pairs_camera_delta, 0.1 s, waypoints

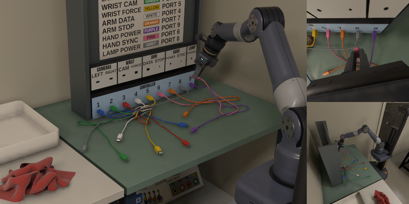R 181 -114 1959, -38 72 58, 54 -33 77, 12. Base. Camera 795, 2 -91 -40

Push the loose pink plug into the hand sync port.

position x=-29 y=-56 z=-3 rotation rx=-1.1 ry=+16.9 rz=+7.1 grip=-12 | base forward=+0 left=+0 turn_left=+0.0
